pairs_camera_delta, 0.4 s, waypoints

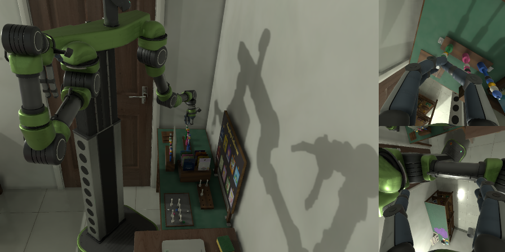R -434 -165 989, -7 50 86, 4 86 -50, 126, tips 0 -75 146, 12 74 147, -12 74 147. L -9 -22 2300, -20 66 72, 43 72 -54, 0, tips 0 8 145, 12 1 142, -12 -13 148. Base. Camera 2165, 9 -82 -56

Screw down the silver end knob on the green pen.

R: position x=+0 y=+0 z=+0 rotation rx=+0.0 ry=+0.0 rz=+0.0 | L: position x=-5 y=+0 z=-1 rotation rx=-5.1 ry=+41.7 rz=+28.8 grip=+1 thumb thumb_x=+0 thumb_y=+2 thumb_z=+1 index index_x=+0 index_y=-22 index_z=+9 middle middle_x=+0 middle_y=+20 middle_z=-8 | base forward=+0 left=+0 turn_left=+0.0
